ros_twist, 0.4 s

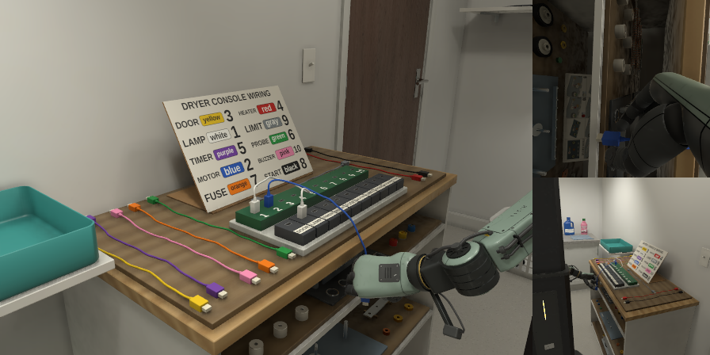R 345 -385 743, -60 -47 -65, 57 -82 6, 15, tips 19 32 149, 21 80 150, 8 52 90, -14 49 80. Base. Camera 1087 -28 1267, -72 -62 -32, -65 76 0

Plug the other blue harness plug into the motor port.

twist: {linear: {x: -0.007, y: -0.006, z: -0.010}, angular: {x: 0.00, y: 0.00, z: 0.00}}
gripper: {position: 0.015}
thumb: {thumb_x: 0.000, thumb_y: 0.000, thumb_z: 0.000}
index: {index_x: 0.000, index_y: 0.000, index_z: 0.000}
middle: {middle_x: 0.000, middle_y: 0.000, middle_z: 0.000}
ring: {ring_x: 0.000, ring_y: 0.000, ring_z: 0.000}
cmd_vel: {linear: {x: 0.000, y: 0.000}, angular: {z: 0.000}}
